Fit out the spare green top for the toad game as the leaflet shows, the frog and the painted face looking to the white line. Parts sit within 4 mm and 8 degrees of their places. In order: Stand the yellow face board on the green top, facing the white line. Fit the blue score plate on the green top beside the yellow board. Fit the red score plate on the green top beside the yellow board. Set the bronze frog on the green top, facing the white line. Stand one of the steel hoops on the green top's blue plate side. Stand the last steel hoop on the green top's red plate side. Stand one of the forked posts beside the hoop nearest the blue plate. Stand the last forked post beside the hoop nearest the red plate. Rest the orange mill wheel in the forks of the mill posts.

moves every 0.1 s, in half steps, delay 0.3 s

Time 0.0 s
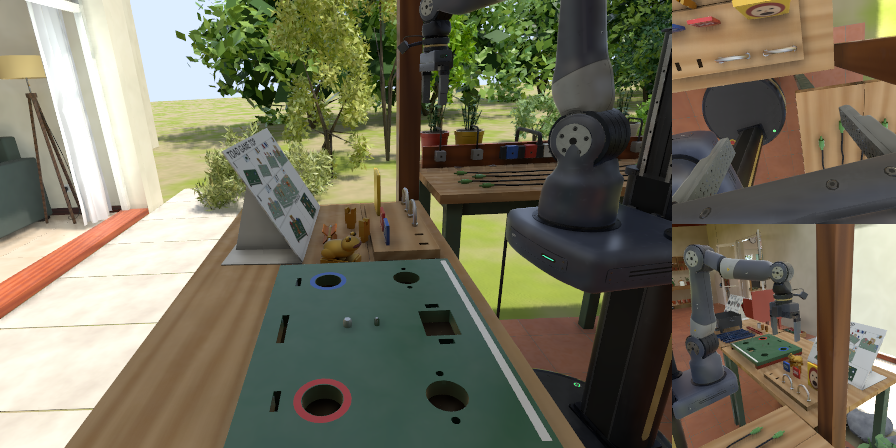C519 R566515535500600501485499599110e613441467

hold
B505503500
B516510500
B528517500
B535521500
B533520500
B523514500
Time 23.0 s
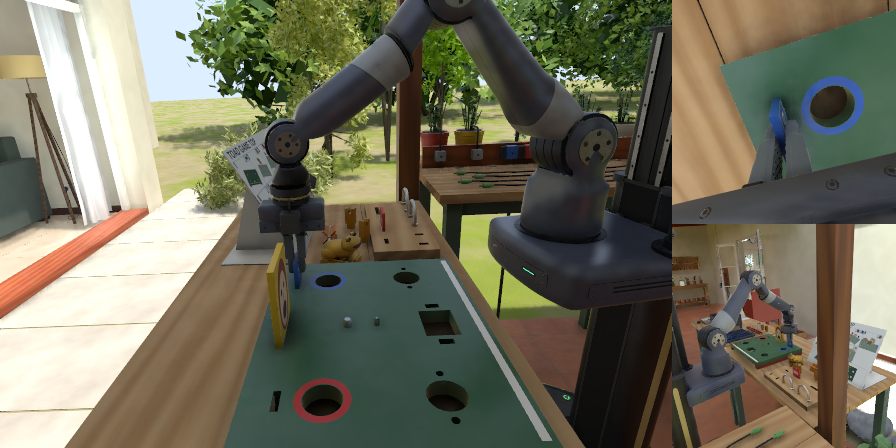C519 R478578415499600500600501500008e544468427

R502494501
R502482501
R503468502
R505454507
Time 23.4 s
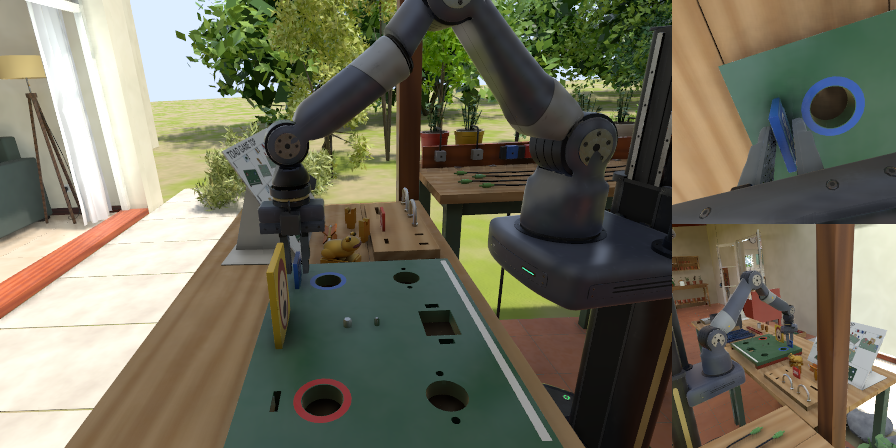C519 R478578415499600500600501500020e544468427

R510444518
R528450544
R542464571500500500503
R551478588
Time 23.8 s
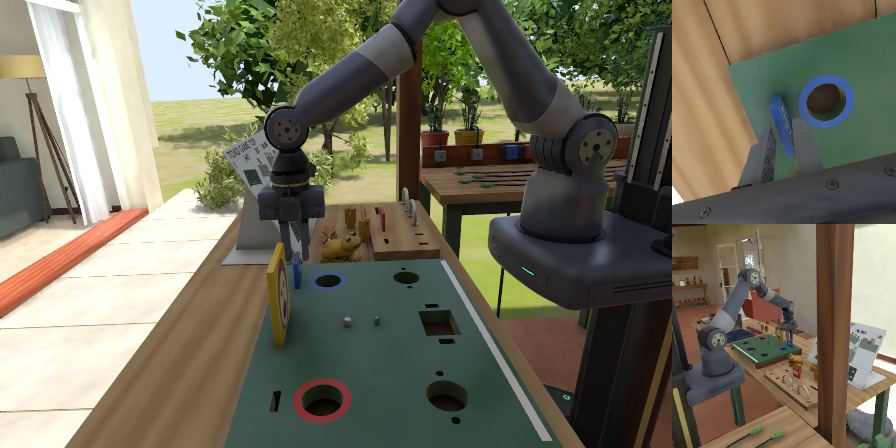C519 R479569417499600500600501500020e548463429

R555486595
R557492596
R555496595
R555498595
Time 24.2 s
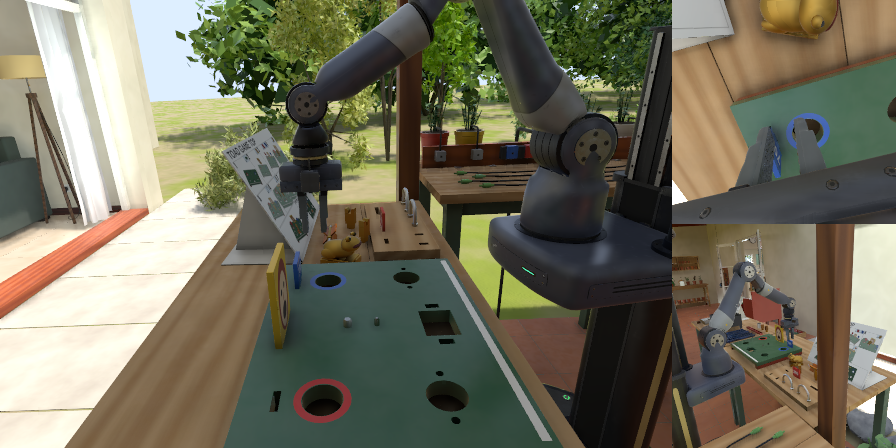C519 R488564432499600499600501500023e555457435

R557498596501502498503
R555498595
R554498594
R555498595
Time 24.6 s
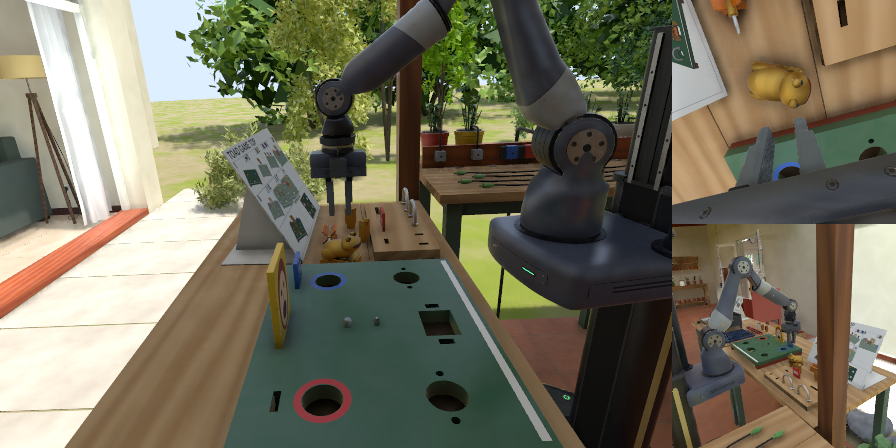C519 R502563455499600499600501500025e566450445

R556498593502500501503
R555502595
R553508591
R548520584501500498500
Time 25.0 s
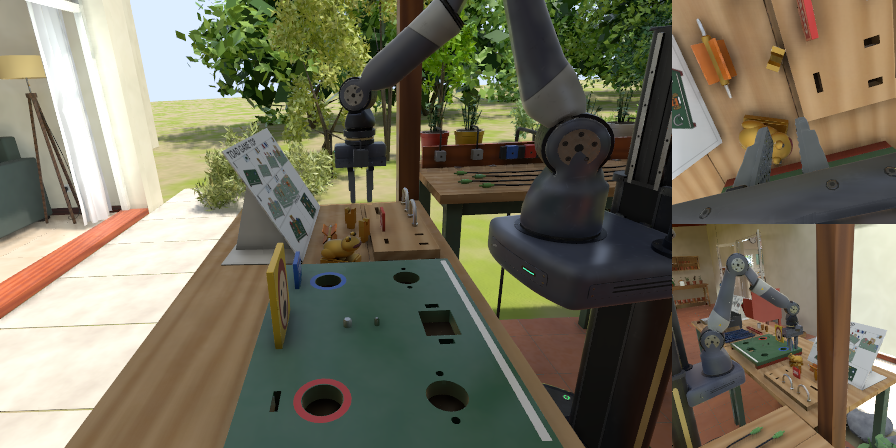C519 R514563475499600500600501500029e572448453

R540530570
R523534539
R510532515
R502518501
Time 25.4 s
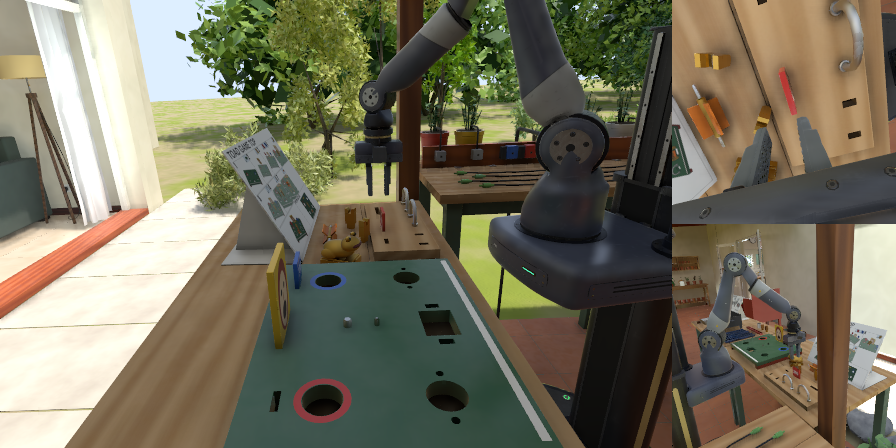C519 R525567493499600500600501500029e574449461

R500506500
hold
hold
hold
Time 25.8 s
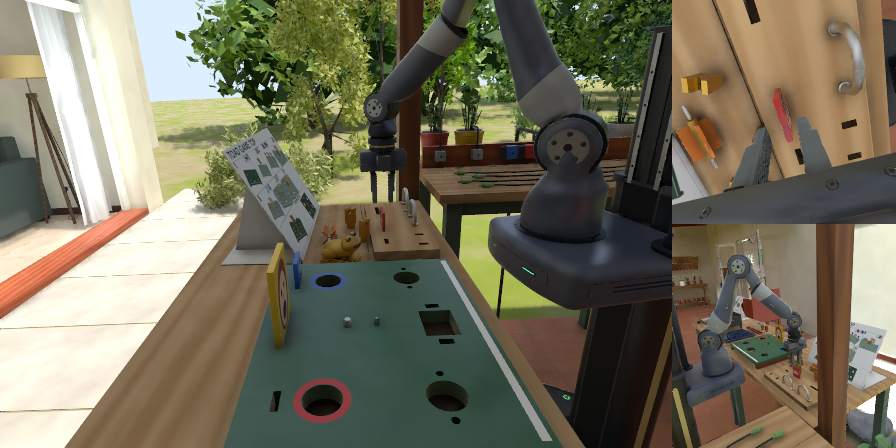C519 R526572495500600500600500500029e572450464

hold
hold
R499500497
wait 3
R502508501
R502518501500500500495
R502532501
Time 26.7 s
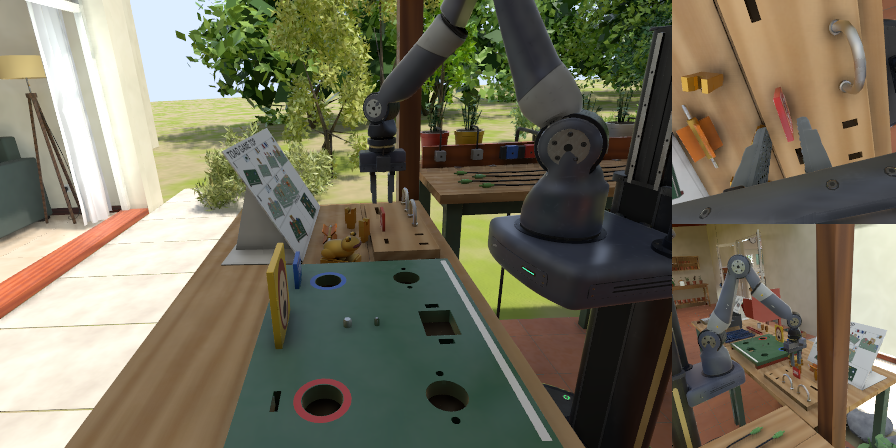C519 R526572495500600500600500500029e572450463

R500542500500500500494
R500542500
R501532498
R503518499
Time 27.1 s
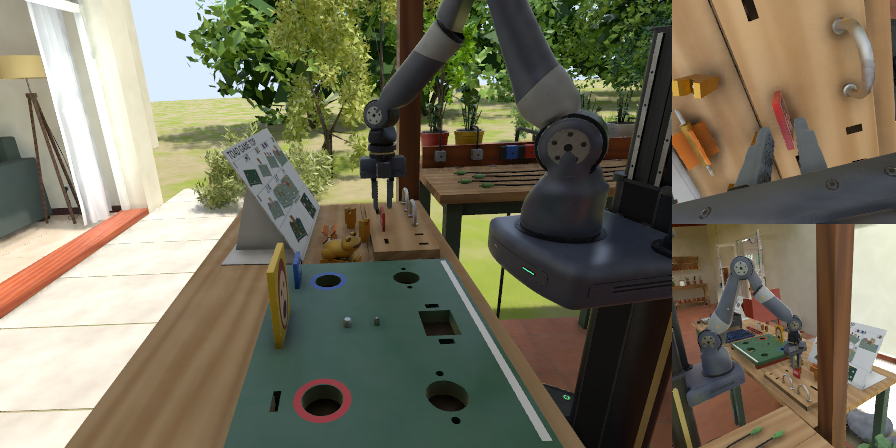C519 R526578495500600500600500500020e568453466

R502508501
R500502500
hold
R501500498500500500480
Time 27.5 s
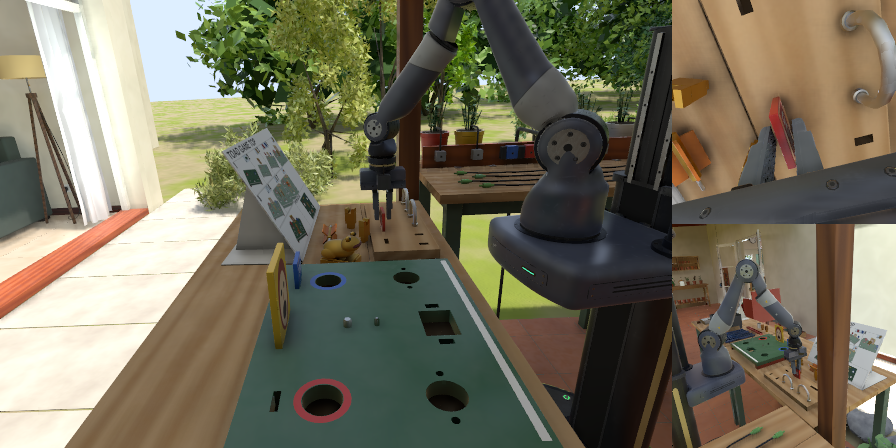C519 R526583495500600500600500500020e565456468

hold
hold
hold
hold
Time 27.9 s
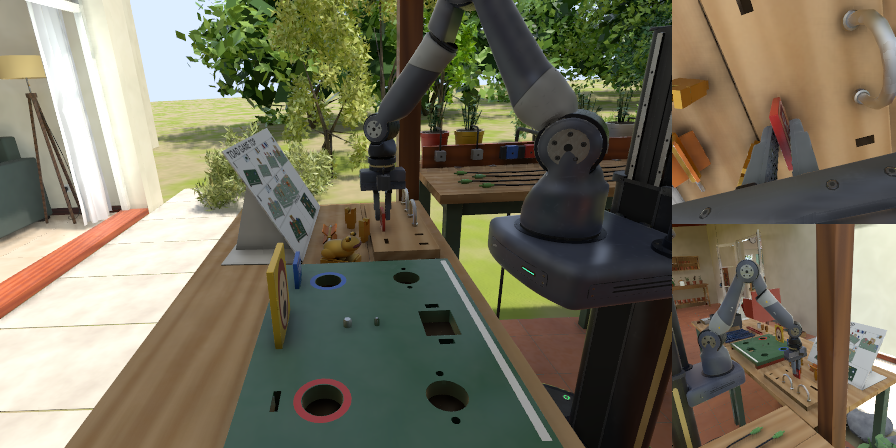C519 R526584495500600500600500500010e565456468

hold
R502496501
R502484501
R499470497
R499458486
R498452468
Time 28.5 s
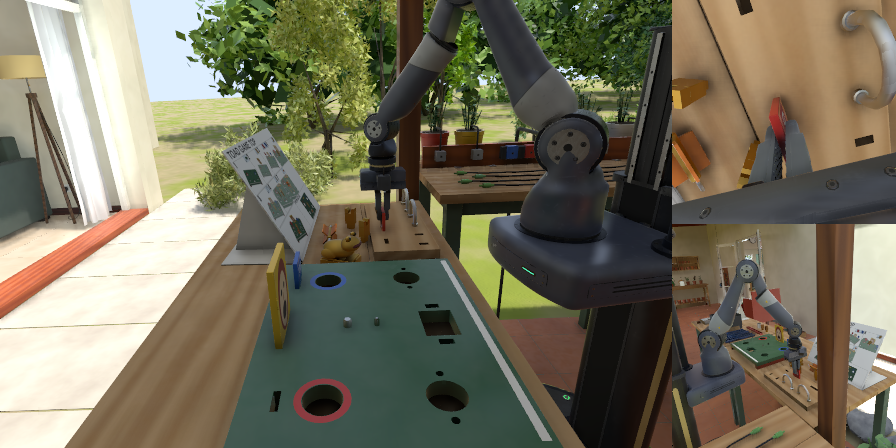C519 R526582495500600500600500500007e566455468

R494458439
R492470412
R491478397
R490486394
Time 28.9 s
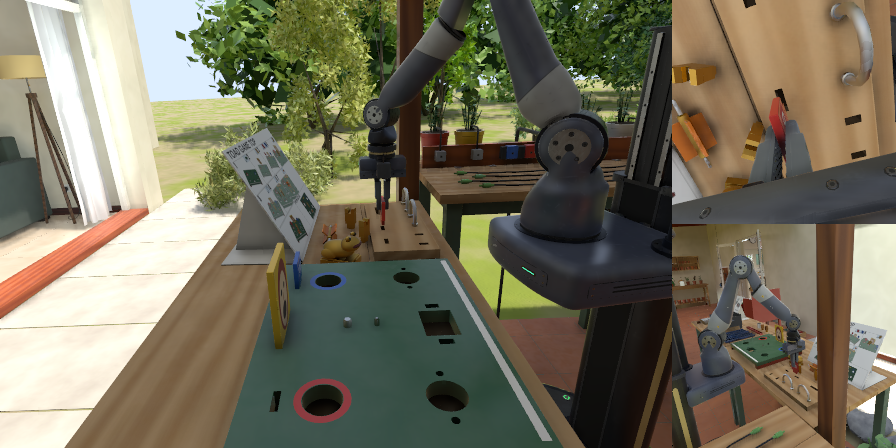C519 R525573488500600500600500500007e571450461

R489492396
R487492395
R486492394
R484494393
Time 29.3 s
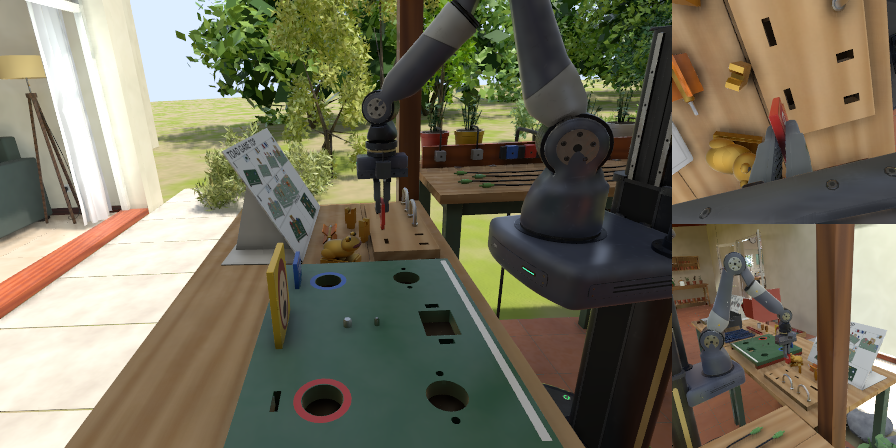C519 R522570466500600501600500500007e574447449

R482494397
R479494397
R477494396
R476494395
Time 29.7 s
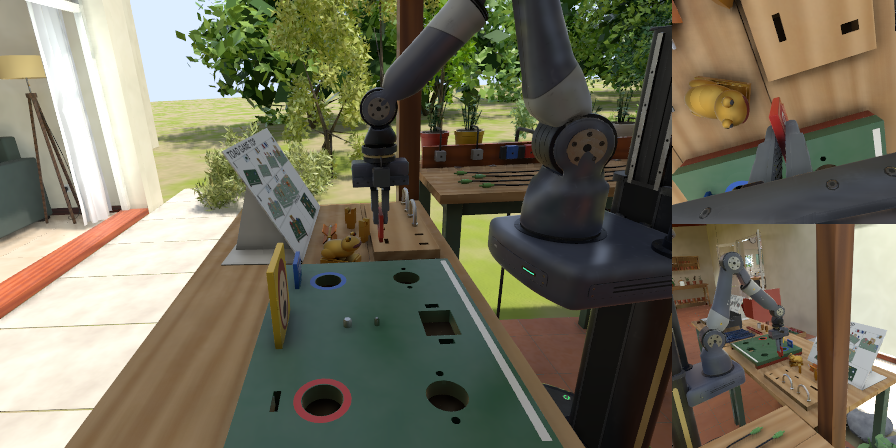C519 R518568442500600501600500500007e573446440

R474494399
R471494399500500500500
R468494400
R465494401
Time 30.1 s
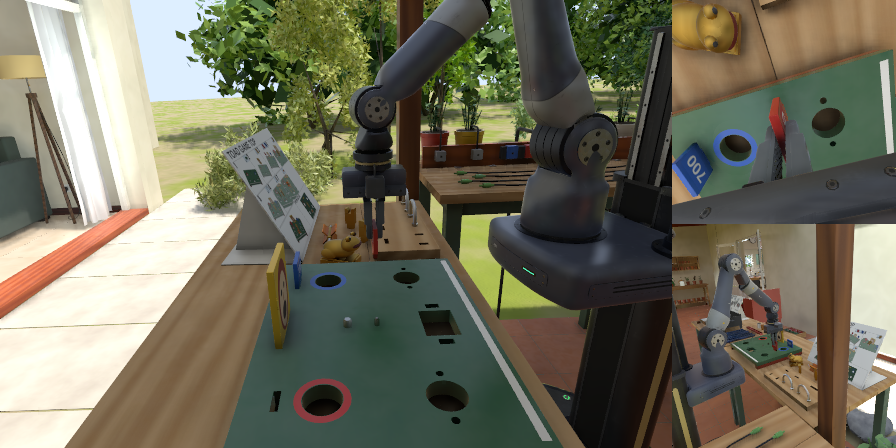C519 R512567420500600500600500500007e570448431

R464494400
R463494402
R462494403
R461494405
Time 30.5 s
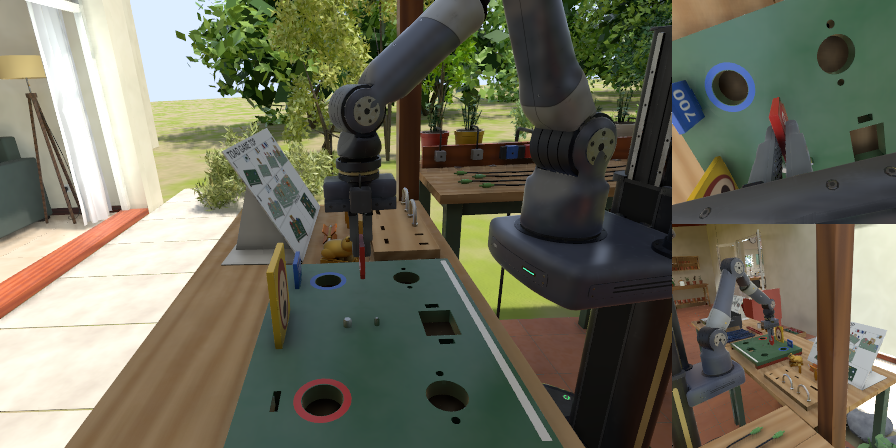C519 R505566398500600501600500500007e564453421

R458492406
R455492406
R454494408
R454496408
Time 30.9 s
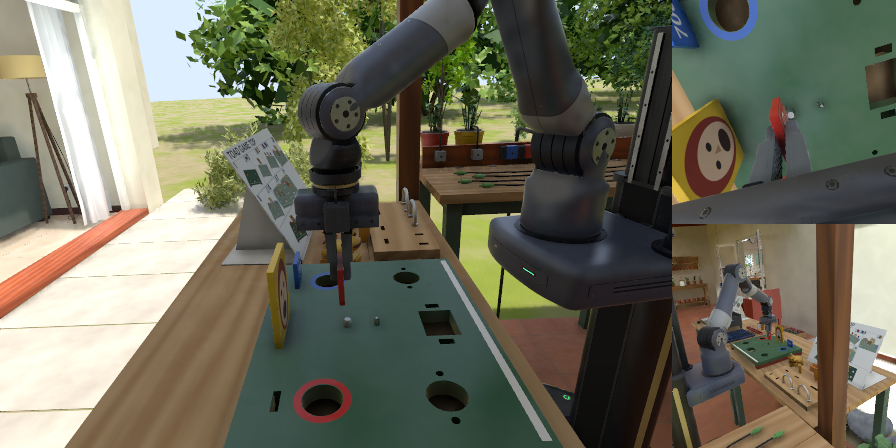C519 R497565379500600501600500500007e559458413

R452500407
R454506408
R461518424
R470528441
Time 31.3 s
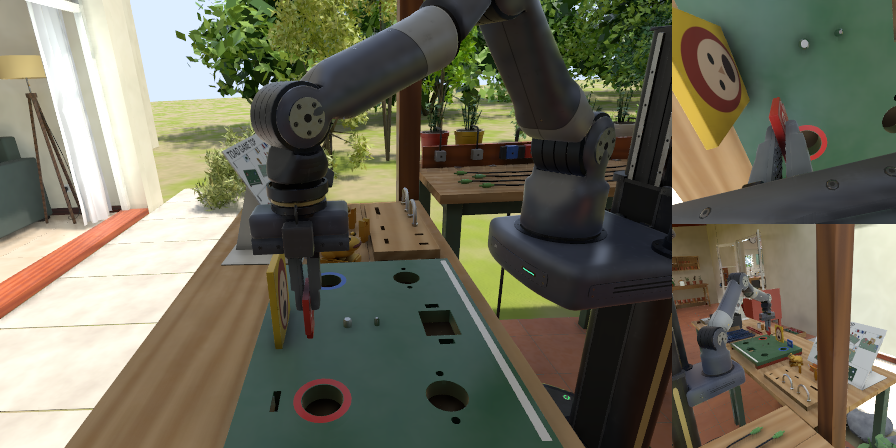C519 R485564356500600501600500499007e549474399

R484530468
R494528490
R499514502
hold
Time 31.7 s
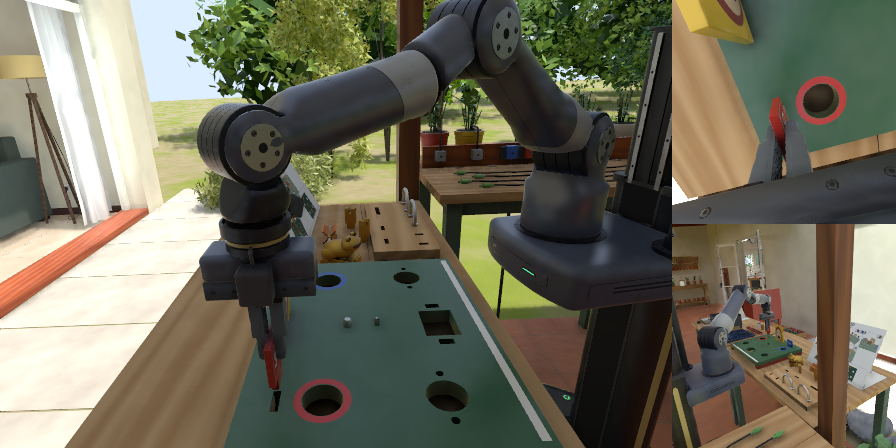C519 R478570342500600501600500500007e543489390

hold
hold
hold
hold
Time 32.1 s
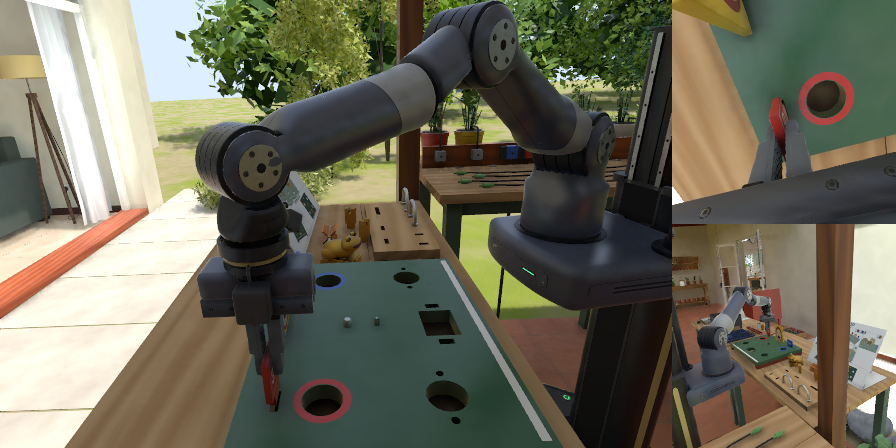C519 R477572342500600500600500500007e543490390

R502498504
R504498505
R502496504
R501496503
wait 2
R502502501499498502500
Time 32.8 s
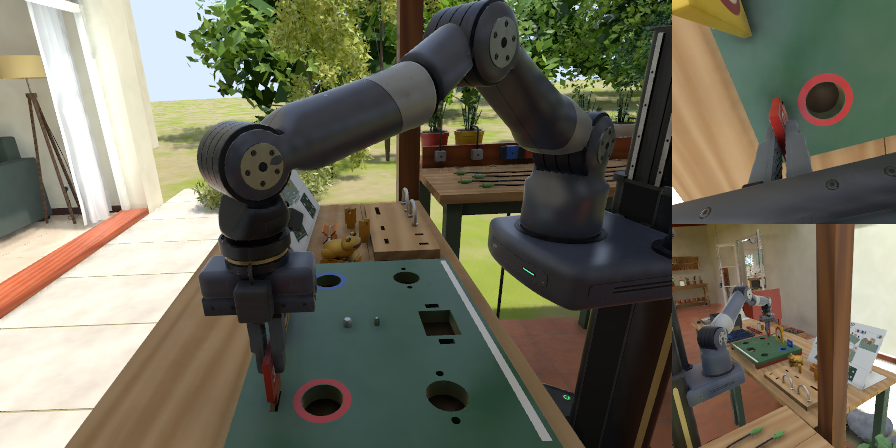C519 R478572343500600500600500500007e543489390

R500506500
R499508502
R501508503
R502506504
R503508502
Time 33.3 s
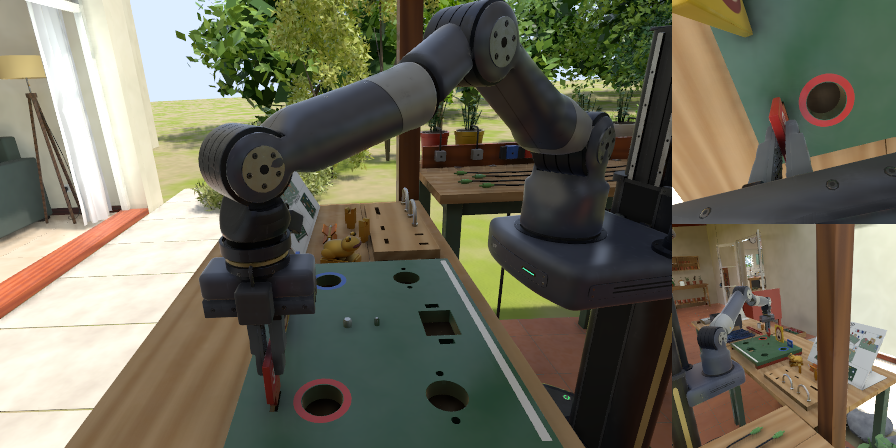C519 R477573342499600500600501500007e543490390

R502512501
R501516503
R501514503
R501512503
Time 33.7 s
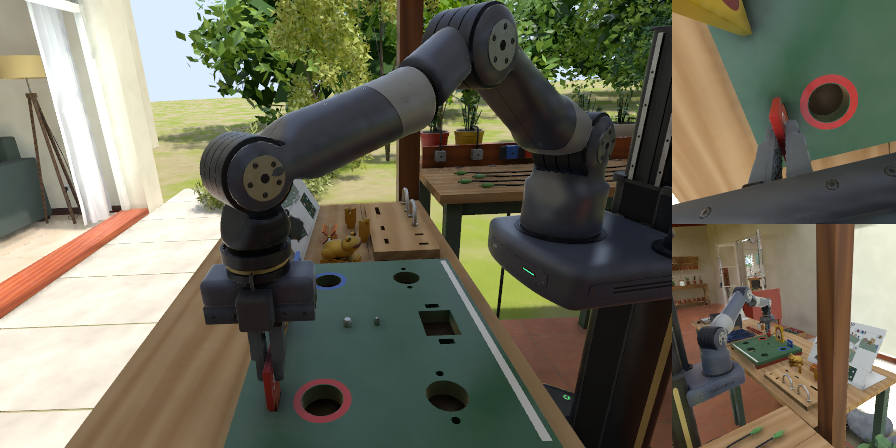C519 R478575342499600500600501500007e543491390

hold
hold
R503504502500500500513
hold
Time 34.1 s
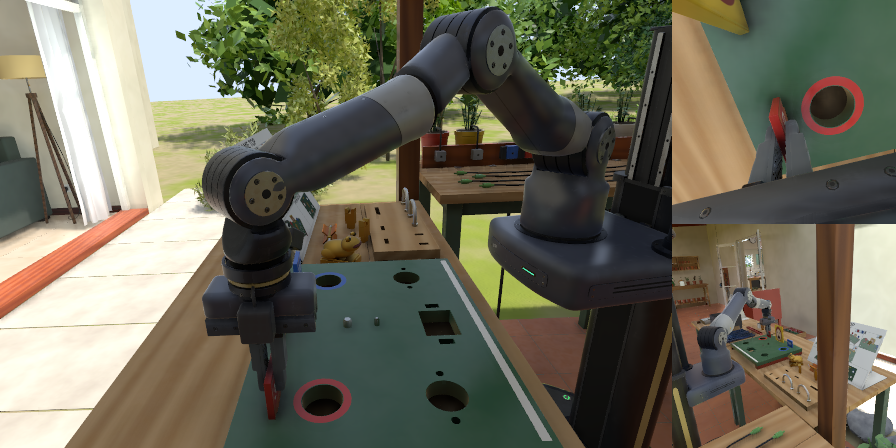C519 R477578343499600500600501500007e542492390

hold
hold
R501488503
R501474503
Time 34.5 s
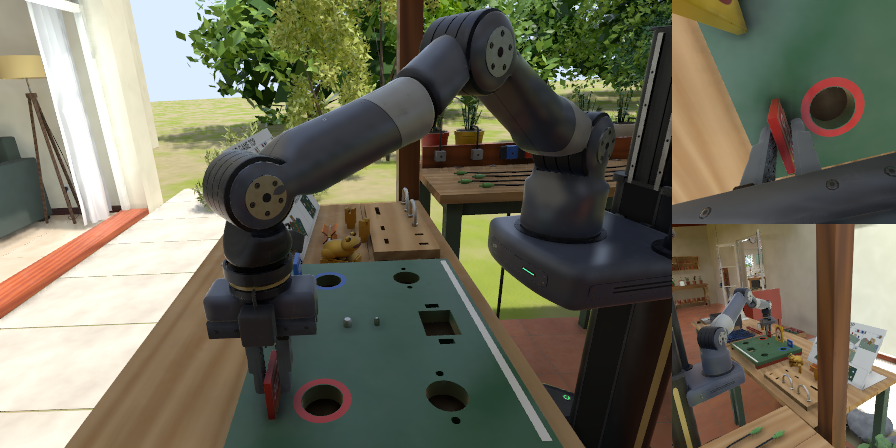C519 R478579342500600500600500500020e542492390

R502460504
R505446507
R518444525500492500504
R539454553500484500500
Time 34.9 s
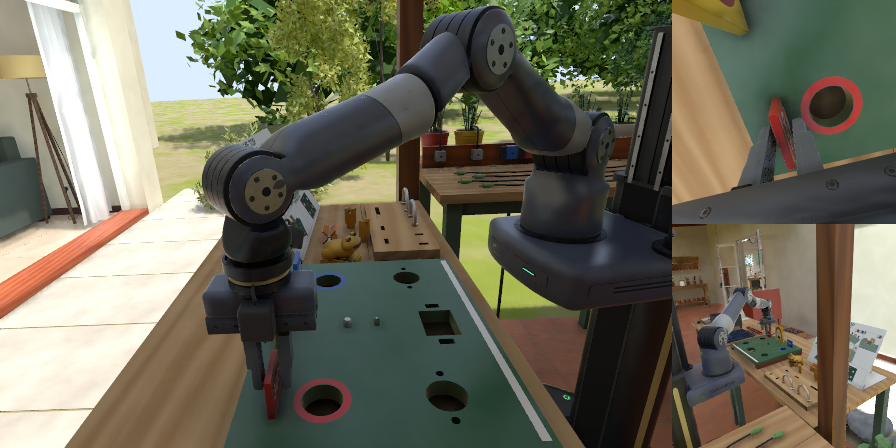C519 R478575343499600500600501500020e543489390

R554468574500478500505
R561480582498476499500
R563490586500474500505
R566494590500474500500
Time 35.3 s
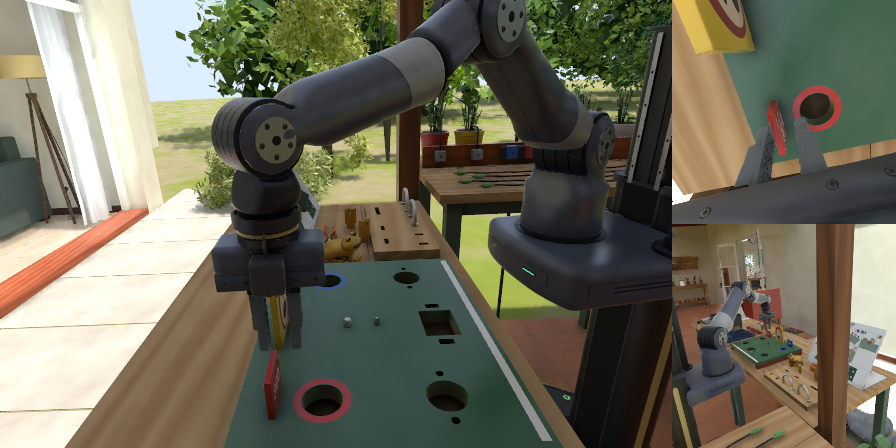C519 R482566348499600500600501506024e547479395

R566496590501472498505
R562496592501472498500
R554498594500472500506
R546496599500472500500
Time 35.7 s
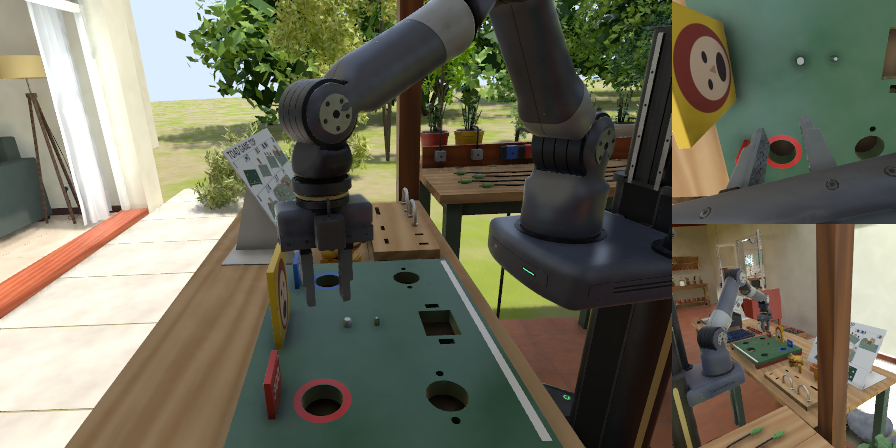C519 R497563368499600499596501528038e560459409

R535496602501472498505
R524498605501470498500
R513498605503470499505
R502498608502470501500
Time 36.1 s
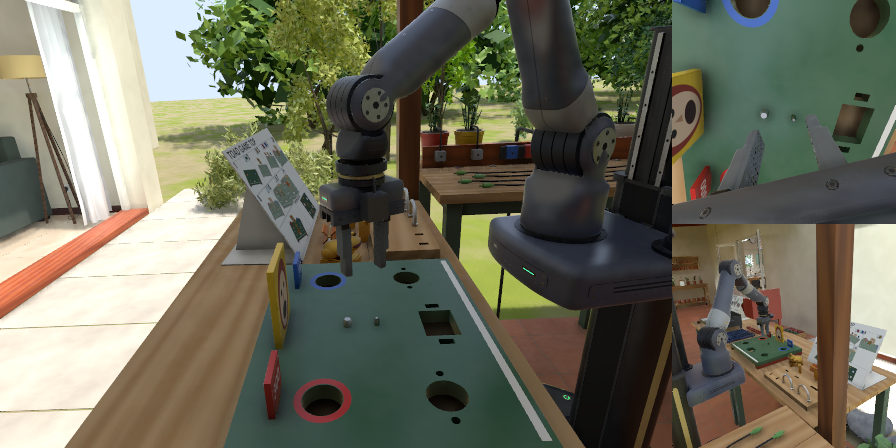C519 R508563389499600499588501548049e569451420

R490498608500472500505
R482498605501472498500
R476498604501472498505
R470500603502472501500
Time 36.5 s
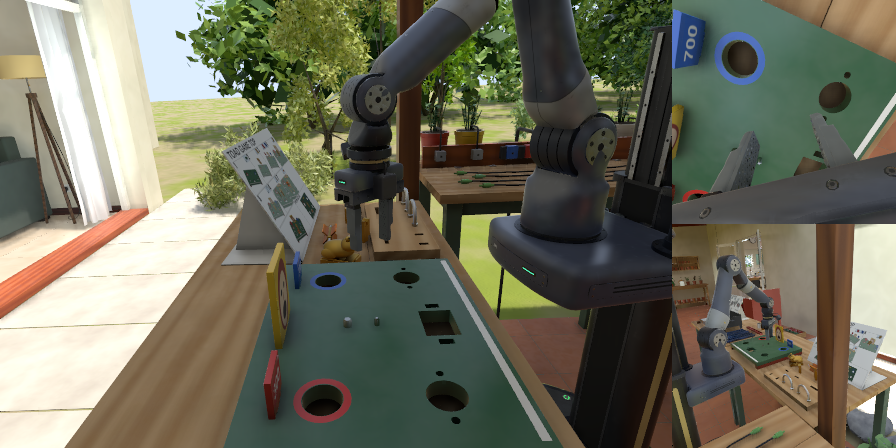C519 R511563412499600499575501567059e571448430

R468502602502474501505
R468506602502474501500
R471514597500476500504
R475526583500478500500
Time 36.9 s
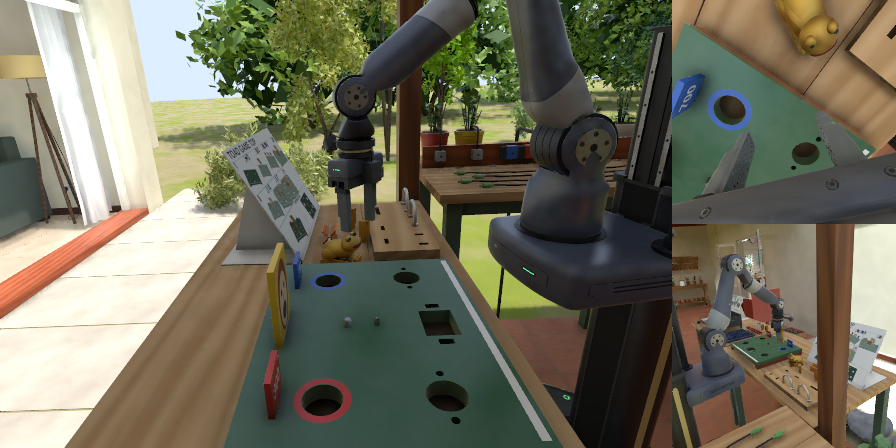C519 R505563435500600499559501581069e568449439

R483534557502484501500
R493534528
R498522508502498501500
R502510501
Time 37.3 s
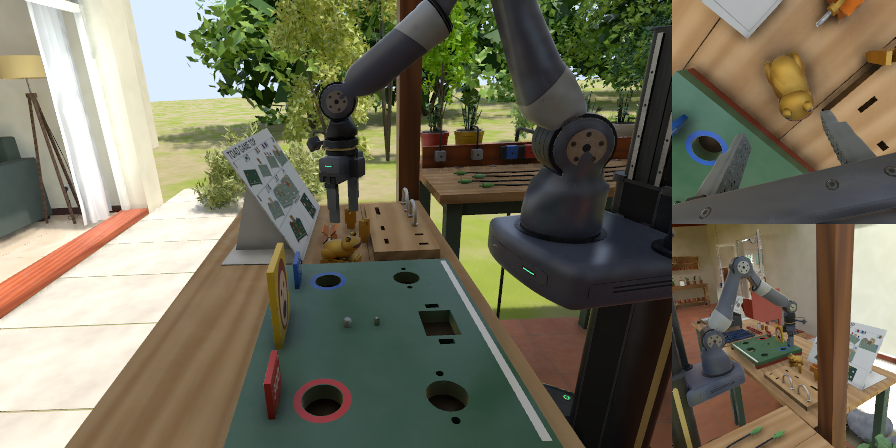C519 R500567454500600499545501590074e561453446

hold
hold
hold
hold
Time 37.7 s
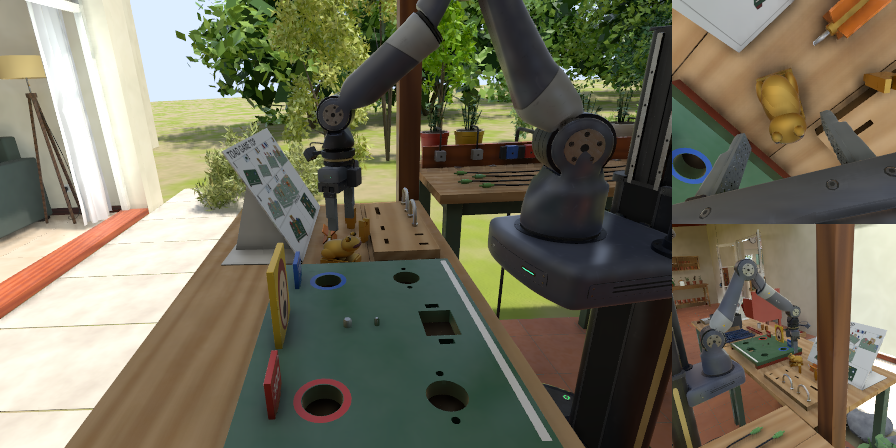C519 R499571457500600500543500590074e559454447

hold
R499500497
hold
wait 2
R502510501
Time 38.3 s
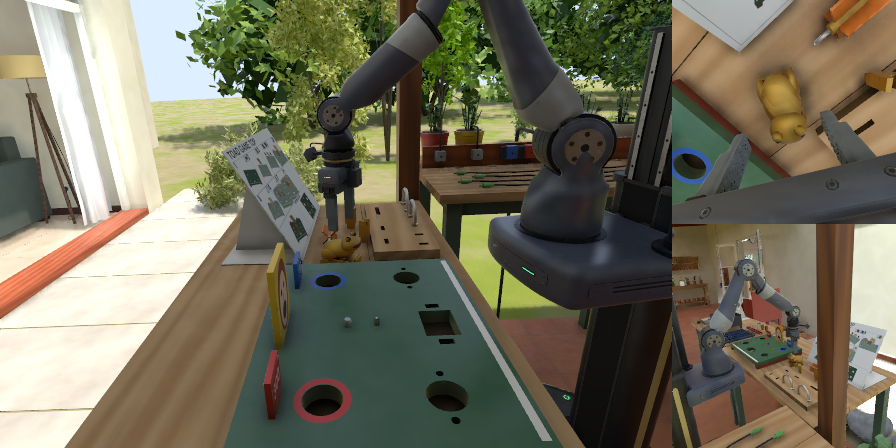C519 R499571456500600500543500590074e559454447

R503522502500500500496
R503542502
R502560501500500500496
R502570501
R502568501
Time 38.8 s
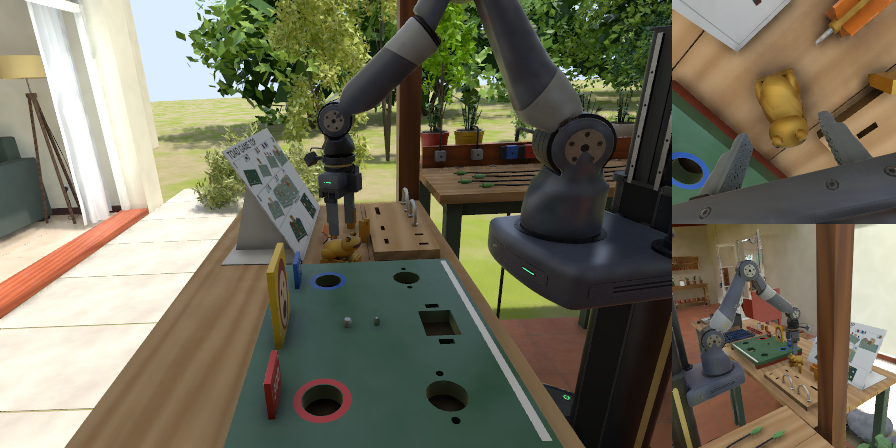C519 R499577456500600500543500590070e556456447

R502556501
R502538501
R503522499
R503510499500500500497
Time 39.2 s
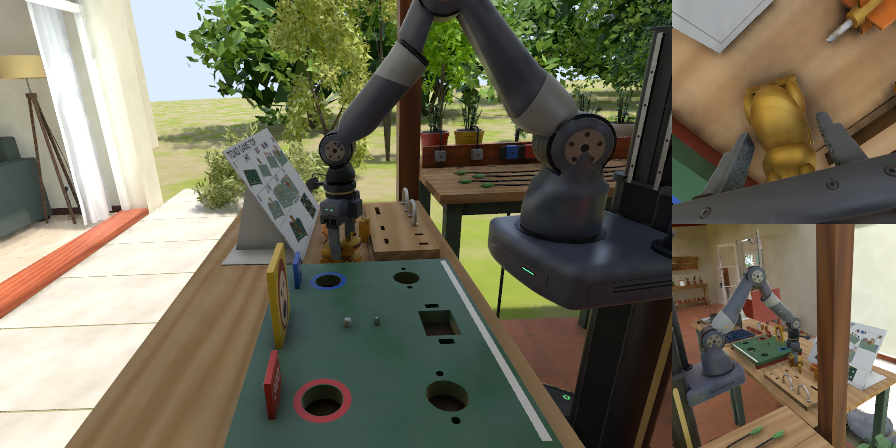C519 R499591456500600500543500590066e547464449

R502504501
hold
hold
R501498498500500500460
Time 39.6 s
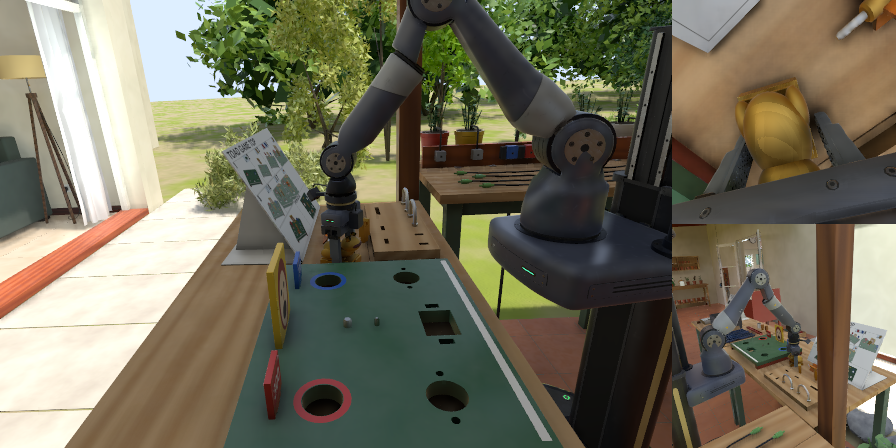C519 R499595456500600500543500590063e545466449

R501498498500500500460
R502498501500500500460
R502498501500500500490
R502498501500500500490
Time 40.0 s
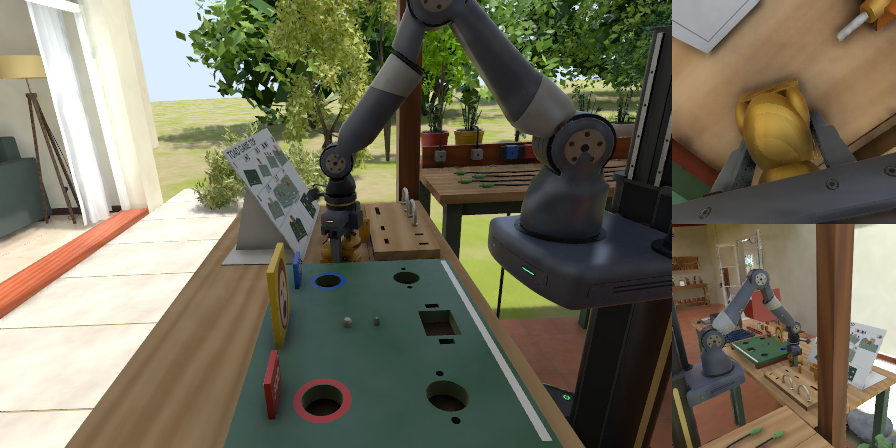C519 R499595456500600500543500590052e545466449

R502498501500500500490
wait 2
R502496501
R502486501
R502468497
R502444480501496503500
R504422461501492503500
R508426435500490500500
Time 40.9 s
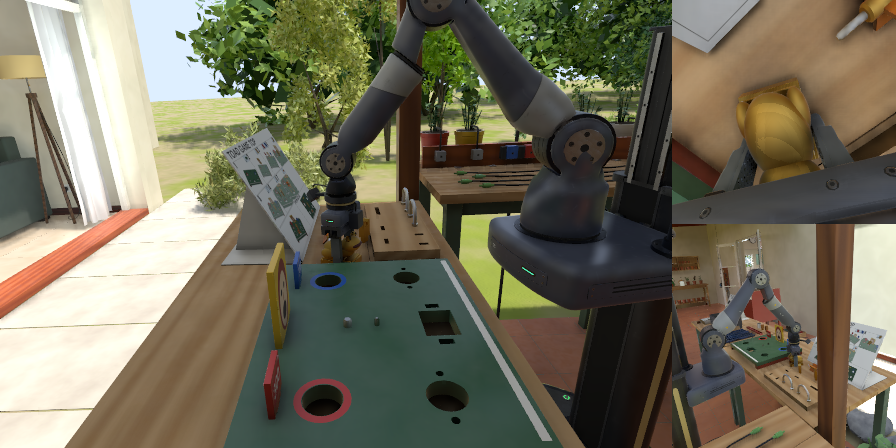C519 R499593456501600500543500590052e546464449

R510440416500486500500
R512460405500484500500
R514470401500484500500
R514476401500484500500
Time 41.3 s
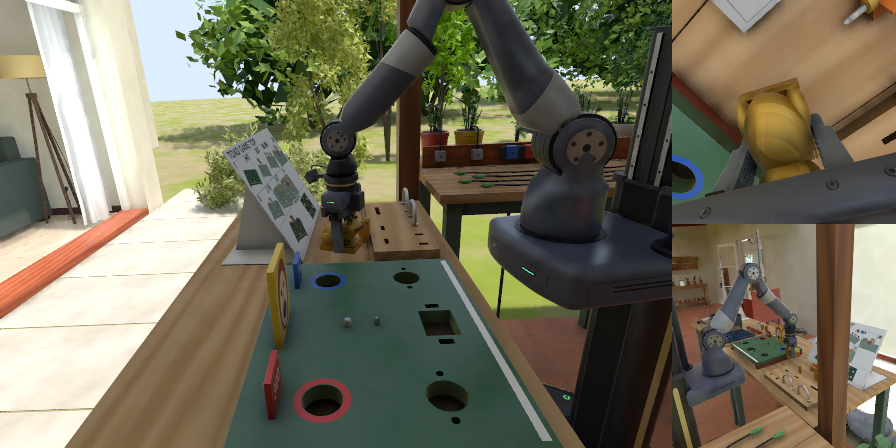C519 R500580446500600500537500593052e556456441

R512480400499484502500
R511482398497484501500
R513482399498484499500
R513482399500484500500
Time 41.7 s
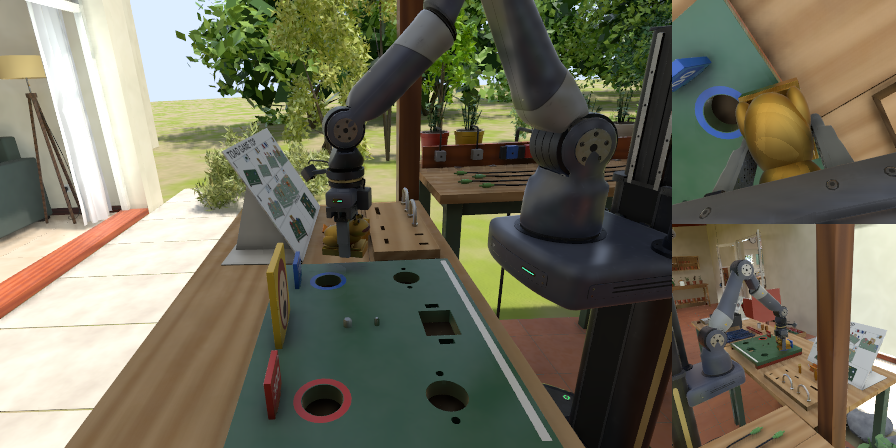C519 R502574424500600501525499597052e560454430

R513484399499482502500
R513488399499482502500
R511494402497484501500
R509508417498486499500
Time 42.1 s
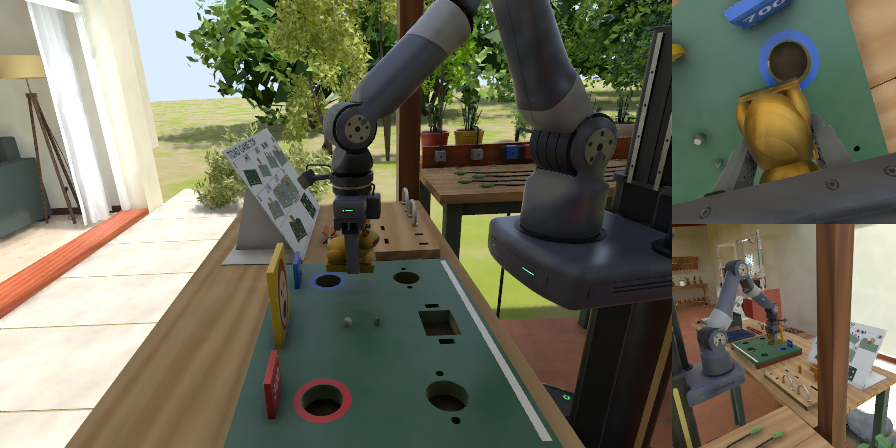C519 R505572401500600501513499599052e562454420

R509520438500490500500
R506526466
R502524489499498502500
R499512502
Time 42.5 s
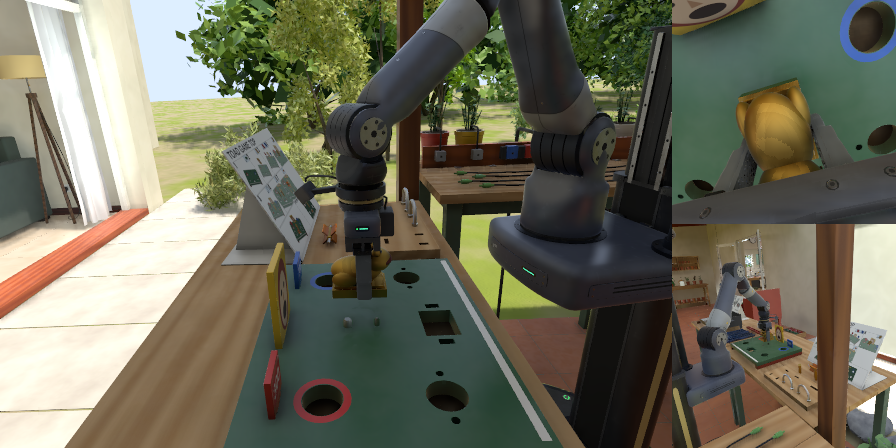C519 R507573382500600501501499600052e560458411

hold
hold
hold
hold
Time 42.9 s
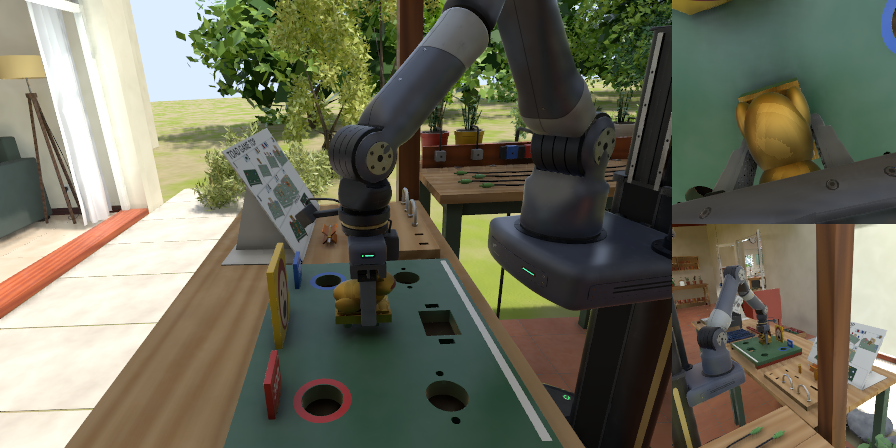C519 R507578378500600500500500600052e558460409

hold
R502492504
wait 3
R501498503
R501502503498502499500
R502504501
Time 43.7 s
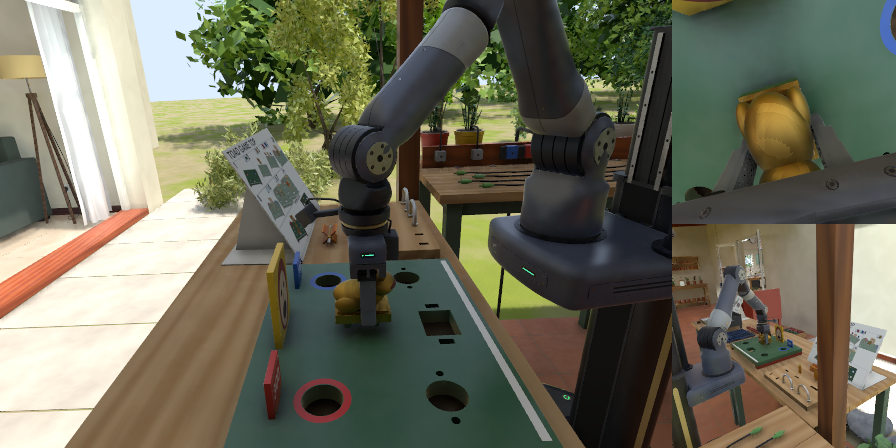C519 R507578379500600500500500600052e559460409

R502502501
R502502501
R501504503
R501504503
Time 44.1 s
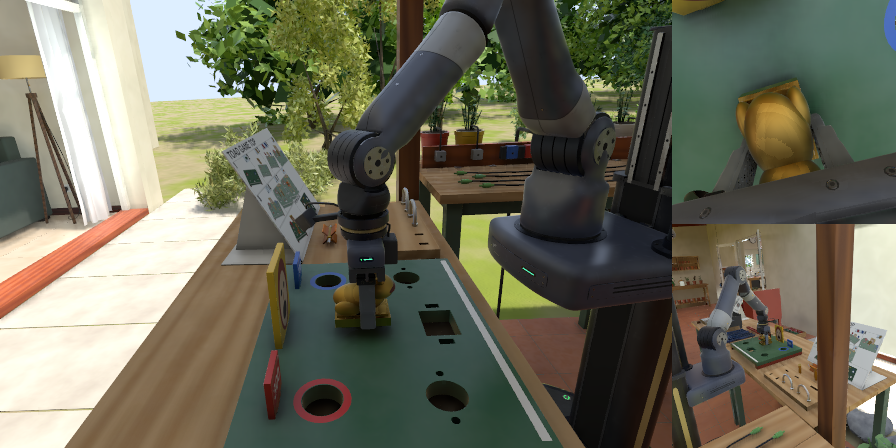C519 R507580379501600500501500600052e557461409

R501502503
R502502501
R502504501
hold
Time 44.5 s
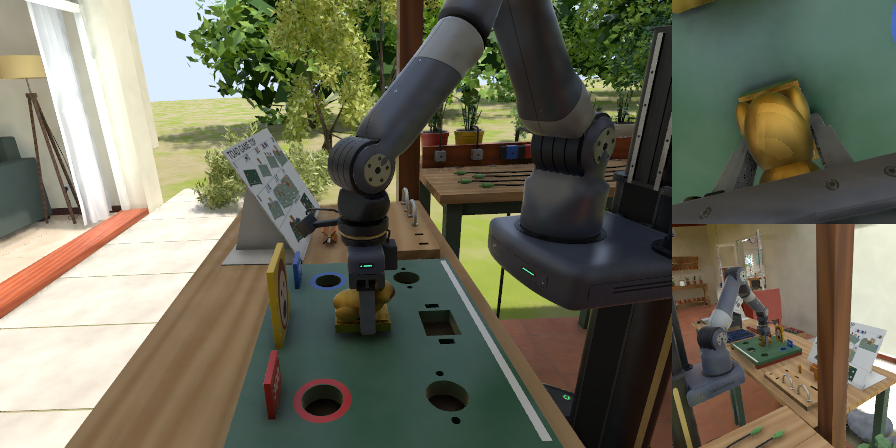C519 R507582379501600500501500600052e556462408

hold
R501502503500500500512
hold
hold
hold
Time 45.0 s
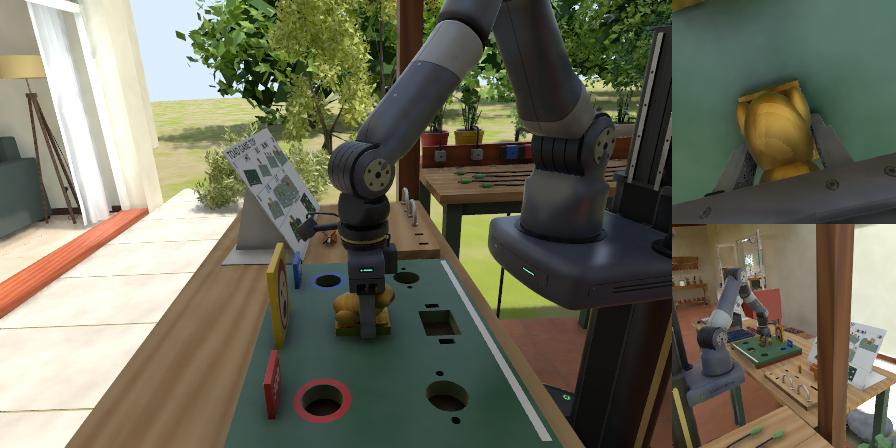C519 R507583379501600500501500600052e556463408

R503496502
R502484501
R502466501
R501438503
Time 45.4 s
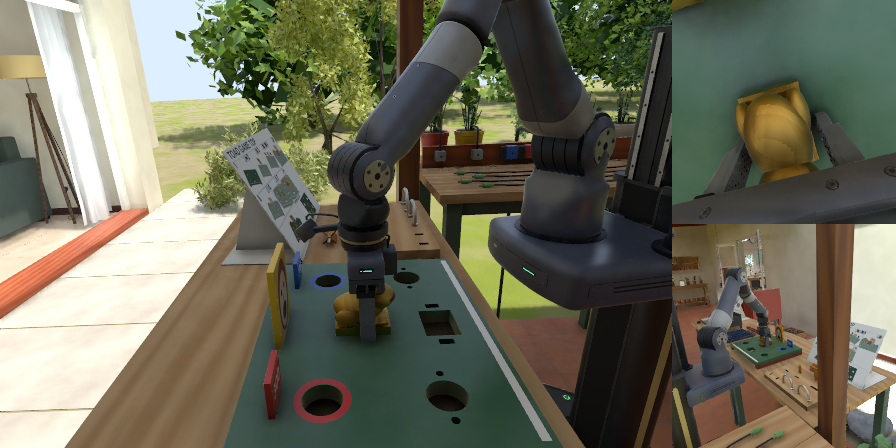C519 R507584379501600500501500600064e556463408

R501418503
R501416505
R505428515500500500503
R511446544
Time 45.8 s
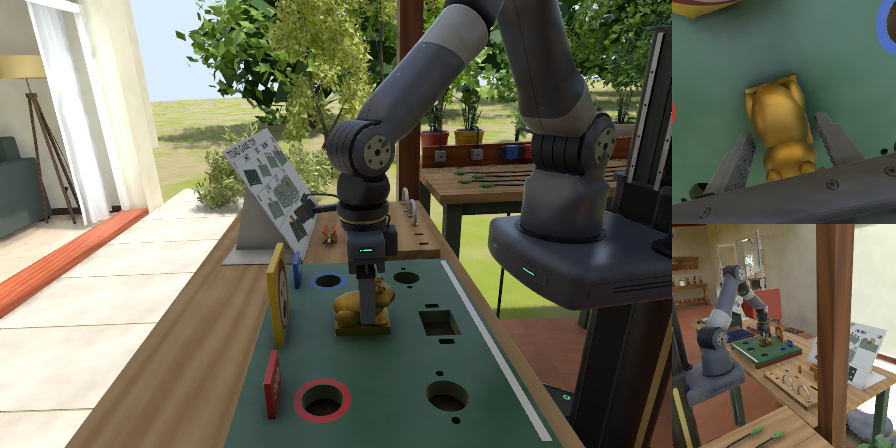C519 R507572379500600500501500600064e561457411

R519464574500500500504
R523478595
R525488603500500500503
R528494607
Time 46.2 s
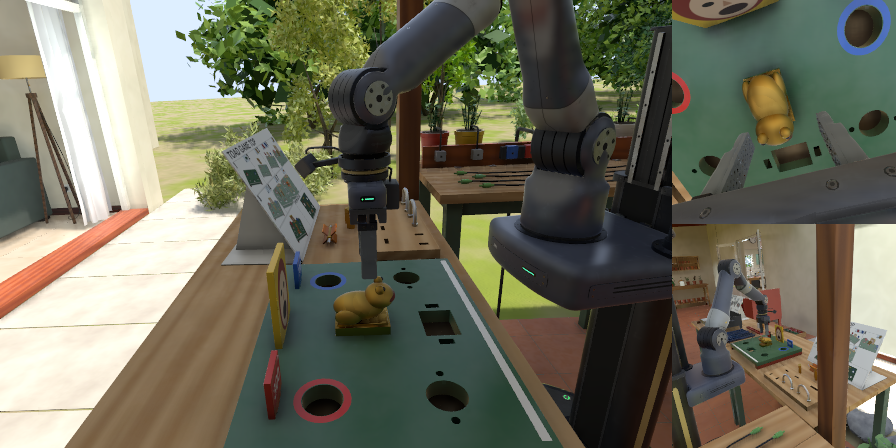C519 R509560388500600500501500600069e569451419

R526496606500500500503
R526498606
R525500607502500501503
R526500606
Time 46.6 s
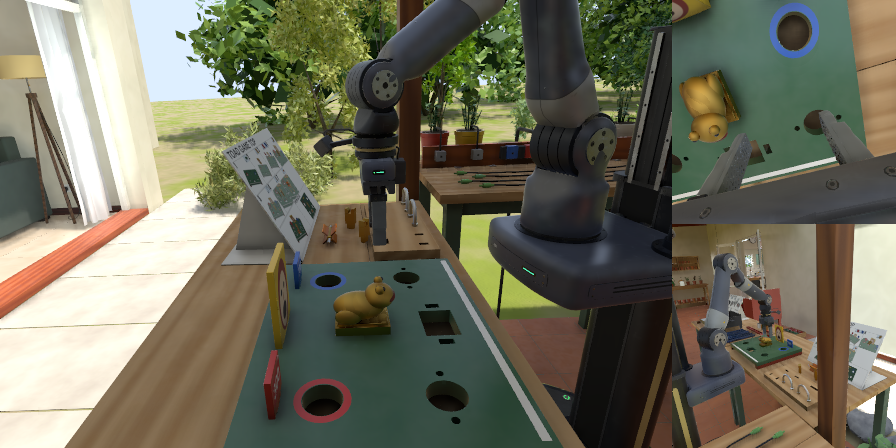C519 R515558410500600499501501600075e577445429

R526500606501498498503
R526500606
R526500606502500501503
R526500606
